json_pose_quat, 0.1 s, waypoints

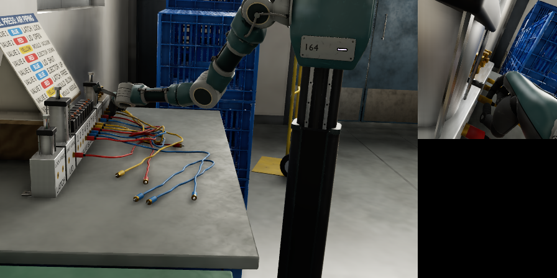R -239 -798 41, -24 -47 -85, -83 -34 43, 1, tips 17 36 105, 18 58 108, 7 45 63, -11 44 56, -22 42 51. Base. Camera 1370 104 492, -92 -28 -28, -31 95 5
{"arm": {"position": [-0.239, -0.798, 0.041], "rotation": [0.277, 0.820, -0.501, 0.020], "gripper": 0.001, "thumb": [0.017, 0.036, 0.105], "index": [0.018, 0.058, 0.108], "middle": [0.007, 0.045, 0.063], "ring": [-0.011, 0.044, 0.056], "little": [-0.022, 0.042, 0.051]}, "base": [0.000, 0.000, 0.000]}

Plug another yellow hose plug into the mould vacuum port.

{"arm": {"position": [-0.237, -0.800, 0.041], "rotation": [0.279, 0.821, -0.497, 0.021], "gripper": 0.000, "thumb": [0.017, 0.035, 0.105], "middle": [0.007, 0.045, 0.062], "ring": [-0.010, 0.044, 0.055], "little": [-0.021, 0.041, 0.051]}, "base": [0.000, 0.000, 0.001]}
